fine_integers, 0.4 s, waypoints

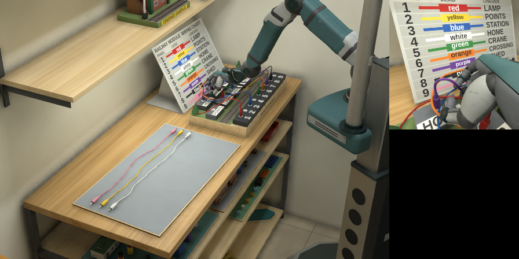R 645 262 914, 22 59 -78, 95 -30 4, 11, tips 17 28 106, 17 65 108, 6 43 75. Base. Camera -1200 1541 2102, 71 -47 -52, -55 -84 0
64454,26218,91425,-21387,-15911,-7915,1086,1732,2847,10624,1738,6548,10795,627,4319,7457,0,0,0

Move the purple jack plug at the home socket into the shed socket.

64021,28363,89487,-21041,-16248,-7892,1085,1732,2854,10623,1702,6533,10753,624,4330,7480,-1,2,-2
